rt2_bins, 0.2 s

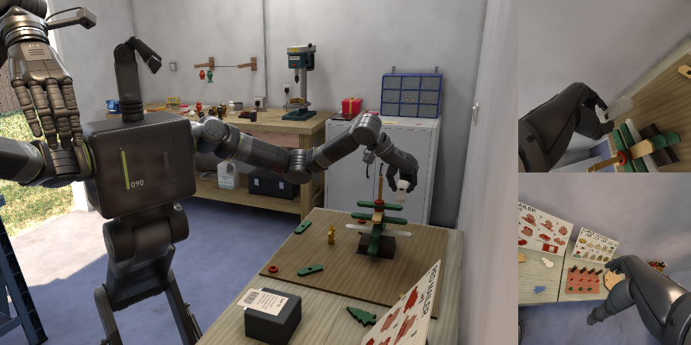R 440 -262 603, 0 0 -100, 100 0 0, 96, tips 15 -12 123, 21 106 124, 4 106 125, -13 107 122, -28 104 102. L 455 626 276, -17 29 -94, -86 -52 0, 13, tips 15 -26 124, 15 -63 125, 7 -45 63, -10 -43 56, -22 -42 51. Base. Camera 1117 -381 739, -77 55 -33, 60 80 -4

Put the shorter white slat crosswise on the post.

0 128 128 128 128 128 128 0 128 128 128 128 128 128 128 128 128 128 128 128 128 128 128 104 136 148 122 124 132 255 128 128 128 128 128 128 128 128 128 128 128 128 128 128 128 128 128 128
